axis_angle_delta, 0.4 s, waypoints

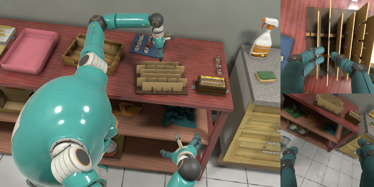R 440 -54 1027, -2 80 -60, 86 32 40, 126, tips 0 -75 146, 12 74 147, -12 74 147. L 343 563 948, 20 3 -98, 13 -99 0, 12, tips 0 15 146, 12 -14 146, -12 -14 146. Base. Camera 282 -751 1998, -2 70 -72, 99 9 7

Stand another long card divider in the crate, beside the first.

right position: 0.0 0.0 0.0
left position: 0.6 -0.4 -4.9; rotation: -0.02 -0.67 0.74 0.2; gripper: 1.2; thumb: 0.0 0.0 0.0; index: 0.0 0.0 0.0; middle: 0.0 0.0 0.0
base: 0.0 0.0 0.0
